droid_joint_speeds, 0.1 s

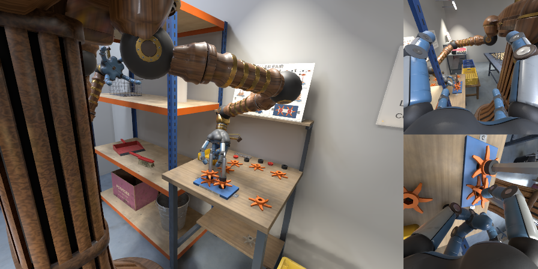R joints 33 83 -111 99 100 -89 -81, 524 -146 87, -45 -14 -88, -75 59 29, 5, tips 0 22 146, 47 0 179, 0 47 179, 28 1 108. L joints 89 30 -38 134 151 -97 106, 300 304 550, -6 -100 5, -74 7 67, 195, tips 0 110 179, 110 0 179, 0 -110 179, -110 0 179. Torso joints 401. Base. Camera -200 -653 495, 74 61 -28, 65 -76 4

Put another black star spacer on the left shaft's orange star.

[0.17, -0.16, 0.13, -0.24, 0.12, 0.18, 0.51, 0.99, 0.000, 0.000, 0.000, 0.000, 0.000, 0.000, 0.000, 0.000, 0.000, 0.000, 0.000, 0.000, 0.00, 0.00, 0.00, 0.00, 0.00, 0.00, 0.00, 0.00, 0.000, 0.000, 0.000, 0.000, 0.000, 0.000, 0.000, 0.000, 0.000, 0.000, 0.000, 0.000, 0.000, 0.000, 0.000, 0.00]
